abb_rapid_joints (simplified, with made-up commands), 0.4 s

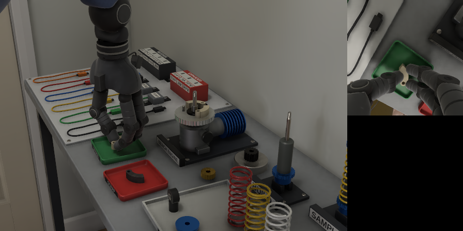R joints 137 -11 -107 117 -44 29 -95, 415 285 36, 0 1 -100, 74 -67 0, 3, tips 0 -14 176, 15 11 178, -15 12 178. Torso joints 454. Camera 421 -615 529, 11 89 -45, 99 -12 -1
MoveAbsJ [137.1,-11.3,-107.0,116.9,-44.2,28.8,-94.7], v10, fine, tool0;
g_MoveTo 2.7;
Set_thumb [0.0,-14.2,175.9];
Set_index [15.2,10.5,178.2];
Set_middle [-15.2,11.6,178.0];
Set_torso [454.3];

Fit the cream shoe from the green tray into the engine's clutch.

MoveAbsJ [141.8,-8.1,-103.8,115.2,-45.5,36.0,-95.6], v200, fine, tool0;
g_MoveTo 0.0;
Set_thumb [0.0,-3.6,171.2];
Set_index [15.2,1.3,174.1];
Set_middle [-15.2,3.4,174.6];
